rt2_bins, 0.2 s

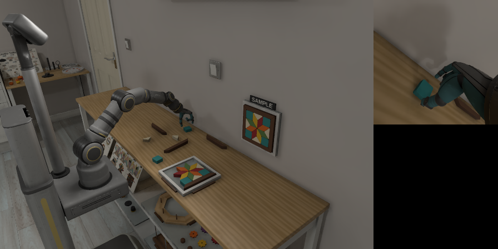R 662 123 48, 3 -1 -100, 98 -18 4, 39, tips 13 4 104, 13 74 105, 6 37 62. Base. Camera -152 -1101 764, 50 75 -44, 82 -57 -5

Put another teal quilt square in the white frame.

0 128 128 117 127 128 129 157 128 131 128 128 124 128 128 128 128 128 128 128
